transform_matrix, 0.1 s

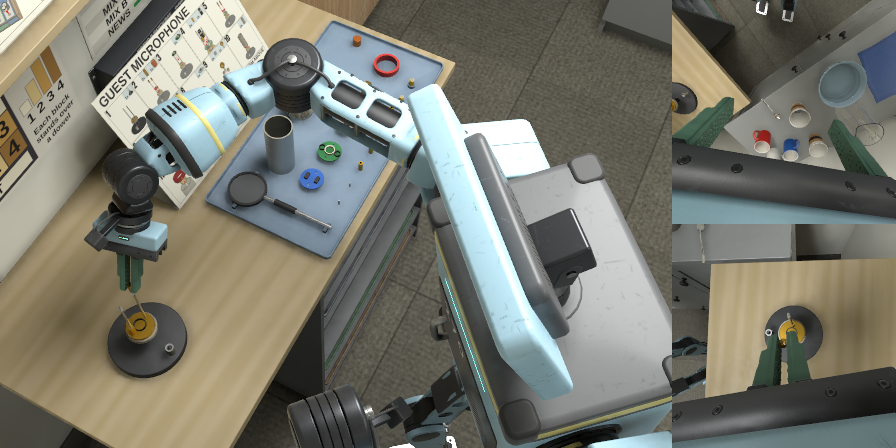R 578 -296 219, 24 43 -87, 88 -48 0, 8. L 336 144 454, 0 0 -100, 0 100 0, 110. Base. Camera 388 359 1464, -12 -48 -87, -97 24 1
right matrix: 0.413 0.879 0.240 0.578 0.765 -0.478 0.433 -0.296 0.495 0.005 -0.869 0.219; gripper: 0.008
left matrix: -1.000 0.000 0.000 0.336 0.000 1.000 -0.002 0.144 0.000 -0.002 -1.000 0.454; gripper: 0.110
base: 0.000 0.000 0.000

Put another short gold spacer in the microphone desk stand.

right matrix: 0.414 0.878 0.240 0.578 0.764 -0.478 0.433 -0.296 0.495 0.004 -0.869 0.207; gripper: 0.000
